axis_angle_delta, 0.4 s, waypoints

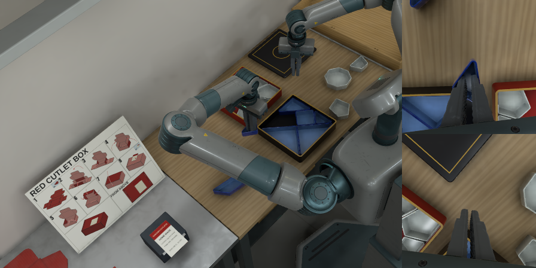R 605 -159 979, 1 1 -100, -74 -68 -1, 5. L 505 145 979, 0 1 -100, 96 28 0, 9. Base. Camera -387 722 2419, 55 -23 -80, -56 -81 -15

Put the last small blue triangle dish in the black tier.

right position: -4.5 -13.2 0.0; rotation: -0.02 0.03 -1.00 16.9; gripper: 0.8
left position: -2.2 -12.2 -0.7; rotation: -0.08 0.02 -1.00 5.8; gripper: 1.2
base: 0.0 0.0 0.0
